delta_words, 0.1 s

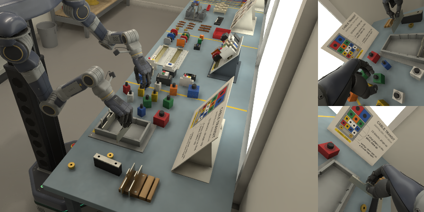R -107 812 868, 2 100 -8, 94 -5 -33, 0, tips 15 39 124, 24 54 125, 6 54 126, -10 42 56, -22 42 51. L -50 828 1184, 0 100 0, -65 0 76, 32, tips 15 -23 124, 24 -70 125, 6 -71 125, -10 -40 66, -21 -39 60. Base. Camera 960, 3 63 77, 100 -5 0

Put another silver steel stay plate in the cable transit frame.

R left 18 down 4 away 42 tipaway 0 open 1t501509497i499495498m500495498r499501499l501499500 L right 0 open 1t500500500i500500500m500500500r500500500l500500500 B500500500
